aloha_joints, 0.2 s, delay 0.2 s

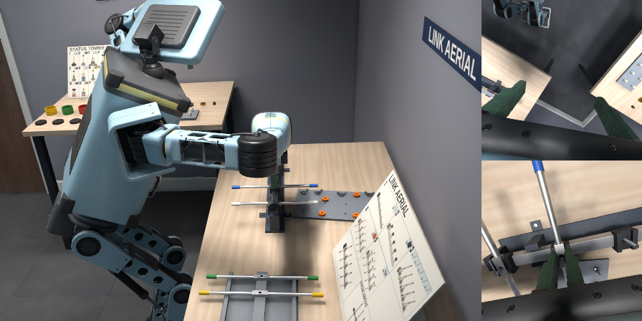R joints 125 48 -102 119 89 -81 90, 444 -203 853, 0 0 -100, 34 94 0, 13. L joints 44 117 25 126 135 -102 44, 290 356 1136, 0 0 -100, 0 100 0, 110. Torso joints 364. Base. Camera 37 -1468 1628, 21 86 -46, 96 -27 -7
[0.761, 2.035, 0.432, 2.192, 2.355, -1.788, 0.760, 1.00, 2.186, 0.835, -1.788, 2.074, 1.554, -1.410, 1.576, 0.12, 0.364, 0.000, 0.000, 0.000]

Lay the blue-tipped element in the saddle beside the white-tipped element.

[0.761, 2.036, 0.432, 2.192, 2.354, -1.787, 0.760, 1.00, 2.184, 0.835, -1.789, 2.074, 1.550, -1.408, 1.578, 0.25, 0.364, 0.000, 0.000, 0.000]
